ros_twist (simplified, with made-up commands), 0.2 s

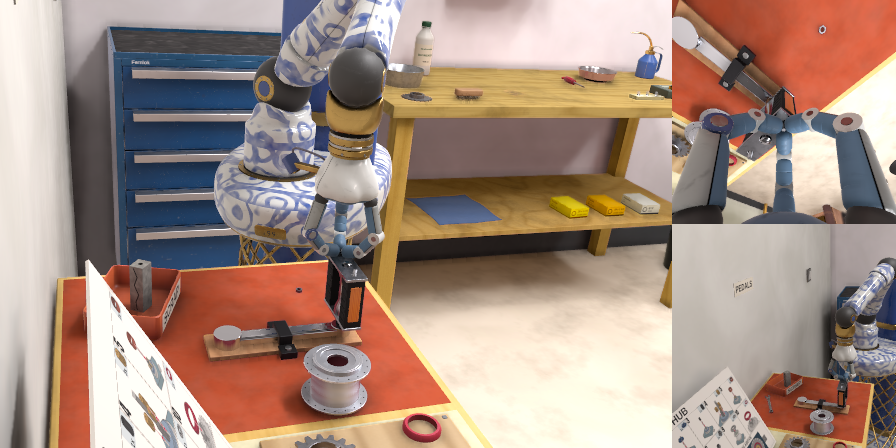R 484 213 117, 1 0 -100, -69 73 0, 5, tips 0 -11 132, 9 5 133, -9 6 133. Base. Camera 1398 366 555, -91 -16 -39, -21 97 9

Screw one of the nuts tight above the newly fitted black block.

twist: {linear: {x: 0.000, y: 0.005, z: -0.002}, angular: {x: 0.00, y: 0.00, z: -2.03}}
gripper: {position: 0.000}
thumb: {thumb_x: 0.000, thumb_y: 0.000, thumb_z: 0.000}
index: {index_x: 0.000, index_y: 0.000, index_z: 0.000}
middle: {middle_x: 0.000, middle_y: 0.000, middle_z: 0.000}
cmd_vel: {linear: {x: 0.000, y: 0.000}, angular: {z: 0.00}}
